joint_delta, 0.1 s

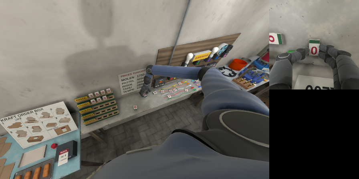R joints 60 53 -82 95 -72 -20 29, 716 -385 22, 5 1 -100, -13 99 1, 28, tips 0 -26 176, 15 25 177, -15 25 178. Torso joints 852. Base. Head -21 49. Camera 129 -36 884, 61 -23 -76, -36 -93 0

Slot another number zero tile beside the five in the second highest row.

R502501501505496499504485t500514495i500489497m500489497
